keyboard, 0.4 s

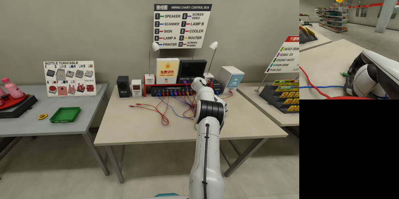R 546 622 689, 44 86 26, 51 0 -86, 0, tips 24 50 154, 26 76 156, 9 62 93, -14 58 83, -30 58 75. Base. Head -3 37. Camera 622, 0 60 80, 100 0 0

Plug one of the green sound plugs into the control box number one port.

> z7 thumb -1 -12 3 index -2 19 4 middle 0 0 7 ring 0 -1 9 little 0 -1 6
